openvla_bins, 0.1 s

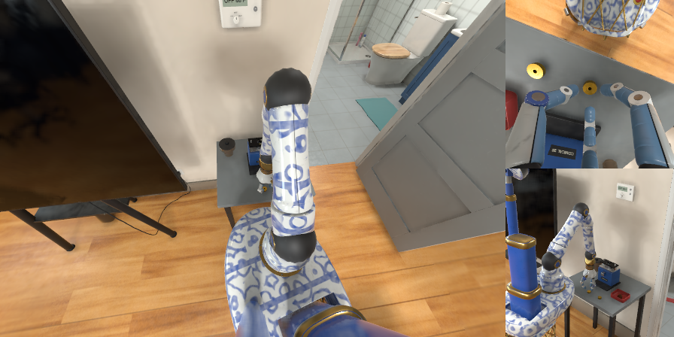R 63 88 866, 0 56 83, -100 -3 2, 39, tips 0 -28 147, 24 13 147, -23 14 147. Base. Camera 1476, 0 -56 -83

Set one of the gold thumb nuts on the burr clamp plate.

128 131 133 128 128 128 70 128 128 128 128 128 128 128 128 128 128 128 128
